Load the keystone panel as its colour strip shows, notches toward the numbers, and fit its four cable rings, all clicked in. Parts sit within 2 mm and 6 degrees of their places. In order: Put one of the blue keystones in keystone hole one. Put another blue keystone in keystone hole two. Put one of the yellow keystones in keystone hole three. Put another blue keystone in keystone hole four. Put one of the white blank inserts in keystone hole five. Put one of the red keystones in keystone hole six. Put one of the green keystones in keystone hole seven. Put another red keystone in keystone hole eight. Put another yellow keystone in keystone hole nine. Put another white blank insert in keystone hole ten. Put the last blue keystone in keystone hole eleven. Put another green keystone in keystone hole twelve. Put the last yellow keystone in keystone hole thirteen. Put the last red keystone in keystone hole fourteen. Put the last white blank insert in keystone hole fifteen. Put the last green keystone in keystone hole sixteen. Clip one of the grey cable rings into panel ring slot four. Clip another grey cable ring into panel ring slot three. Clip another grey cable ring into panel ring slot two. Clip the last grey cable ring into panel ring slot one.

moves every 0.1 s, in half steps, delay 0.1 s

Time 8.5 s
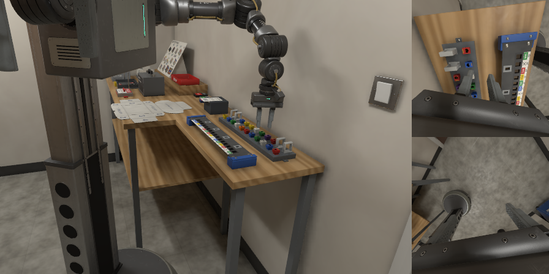C522 R459511326500600500476500403110e400428345 L560594507499600501401499486032e539491552

L535562511499464497500
L525550508499472497500
L517534506499482497500
L510522503498488499500
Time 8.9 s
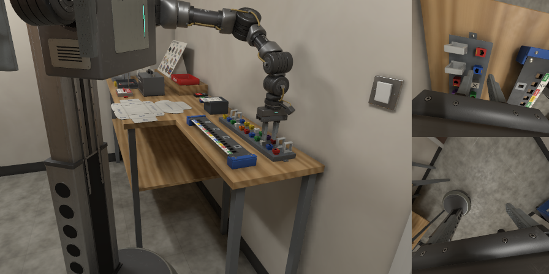C522 R459510326500600500476500403110e400427345 L565605509500600500406500466032e539499551

L504510500
hold
hold
hold
L502514501
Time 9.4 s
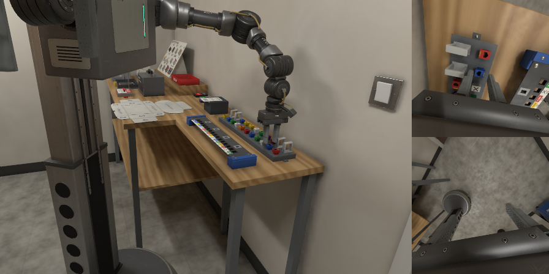C522 R459510326500600500476500403110e400427345 L566607509500600499407500463032e539501550

L502526501
L502528501502500501500
L502518501
L500510500
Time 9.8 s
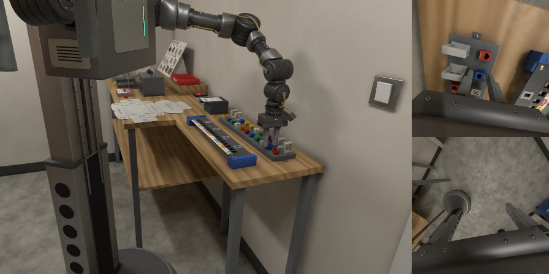C522 R459510326500600500476500403110e400427345 L567611509500600500407500463032e538505548

hold
hold
L499500502500500500480
hold
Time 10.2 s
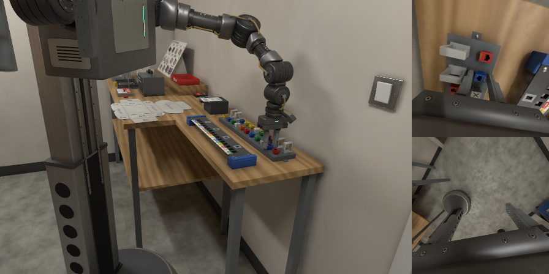C522 R459510326500600500476500403110e400427345 L567612509500600500407500463032e538505548

L500500500
hold
hold
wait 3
L500474500
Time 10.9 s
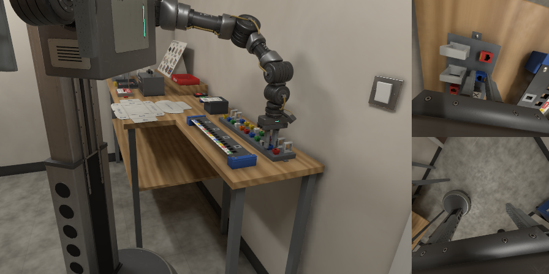C522 R459510326500600500476500403110e400427345 L567612509500600500407500463022e538505548

L499450502
L494446508500490500500
L481460520500478500500
L464478536500458500500
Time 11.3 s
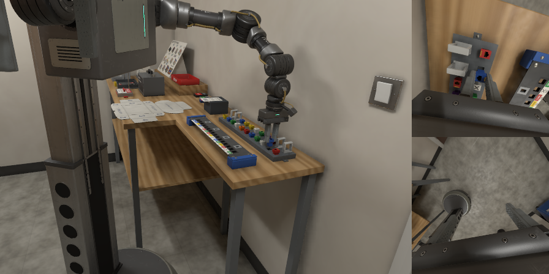C522 R459510326500600500476500403110e400427345 L566604510500600500409500459022e539499553

L449492553500436500500
L435500568500418500500e477504591
L427500576500410500500
L421498579499404502500
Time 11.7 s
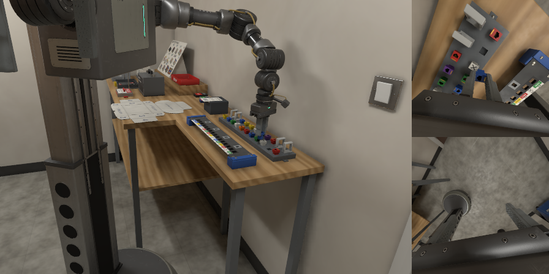C522 R459510326500600500476500403110e400427344 L555602521500600500438500421022e534499571

L419500578499402502500
L422500577500402500500
L423502578502404501500
L423500578500402500500e446504583
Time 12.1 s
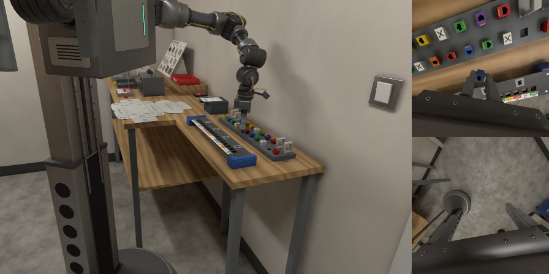C522 R459510326500600500476500403110e400427344 L538602537501600500503500400022e525502591

L421500579499402502500e440500582
L422500577499404502500e436496580
L422500577500404500500
L421500579502402501500
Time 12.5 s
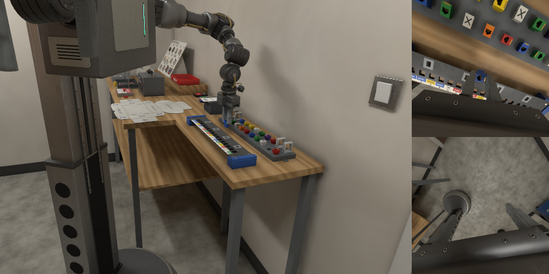C522 R459510326500600500476500403110e400427344 L522602554500600500566500425022e511502608

L423500580501402503500
L423500578499404502500
L424502576500406500500
L430504570500414500500
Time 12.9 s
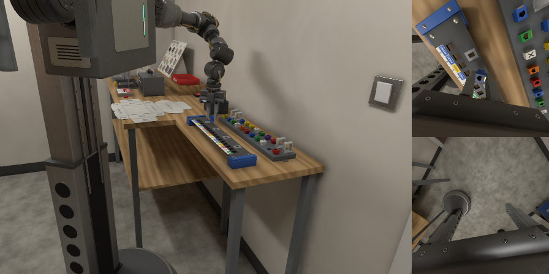C522 R459510326500600500476500403110e400427344 L506602570500600500599500486022e491500623

L439506559500426500500
L456506543500446500500
L473506527502466501500
L489502513502484501500
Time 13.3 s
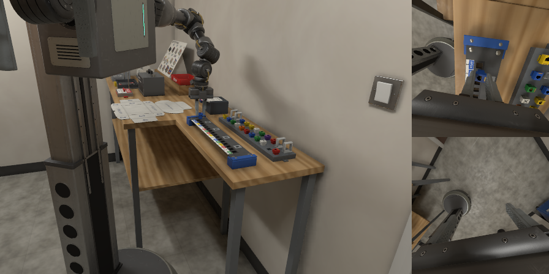C522 R459510327500600500476500403110e400427344 L495603581500600500595500533022e478497629

hold
L500500500
hold
L500502500
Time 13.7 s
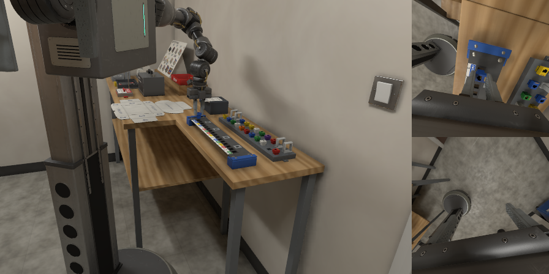C522 R459510326500600500476500403110e400427344 L494603582500600500593500537022e478497630

L501508498
L501514498
L502518501
L502520501498500499500
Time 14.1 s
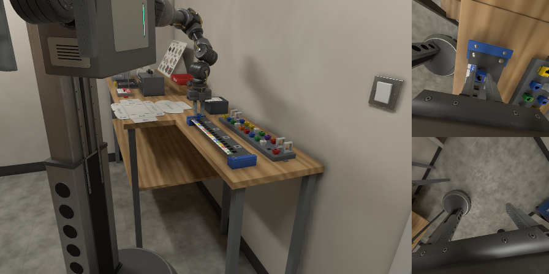C522 R459510326500600500476500403110e400427344 L494605582500600501593500537022e479498629

hold
L500504500
hold
hold
L500510500
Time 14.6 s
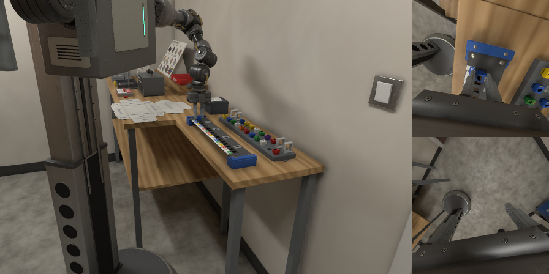C522 R459510326500600500476500403110e400427344 L494607582500600500593500537022e479498629

L500522500
L500528500
L500524500
L501510498
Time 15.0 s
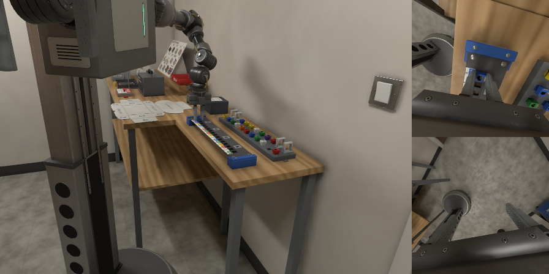C522 R459510326500600500476500403110e400427344 L494610582500600500593500537022e481500628

L501500498
L501496498
hold
hold
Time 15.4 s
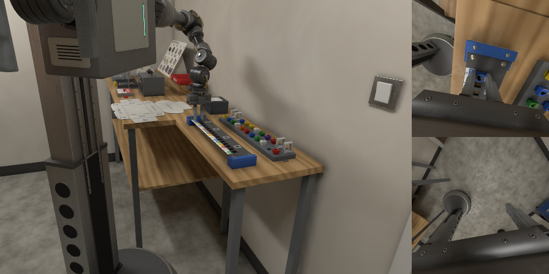C522 R459510327500600500476500403110e400427344 L494610582500600500593500537022e480500628

hold
L501498498500500500510
L501500498
L501498498
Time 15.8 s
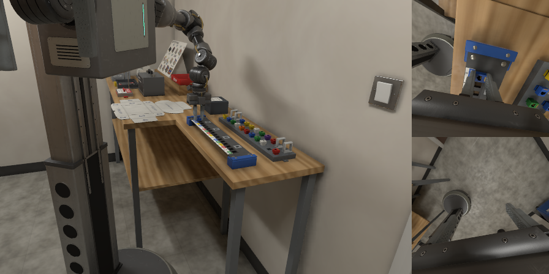C522 R459510326500600500476500403110e400427344 L494610582501600500593500537030e481500628

L498494499
L497480501
L501468503500502500500
L512468504500512500500
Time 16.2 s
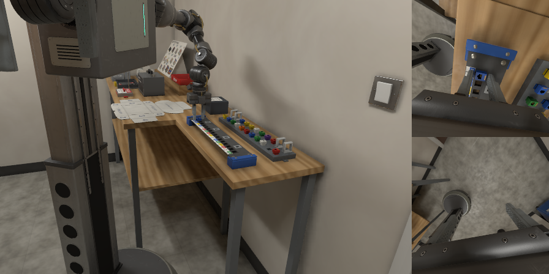C522 R459510326500600500476500403110e400427344 L494607582500600500593500537032e479498629

L525478508500528500500
L547490514500554500500
L567498522502576501500
L580502524502590501500e532498489
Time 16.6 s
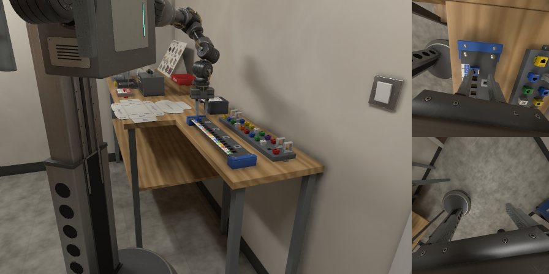C522 R459510326500600500476500403110e400427344 L501603584500600500600500509032e480497629

L583502526500594500500e534496486
L585500526500598500500
L582502527500598500500
L582510525500594500500
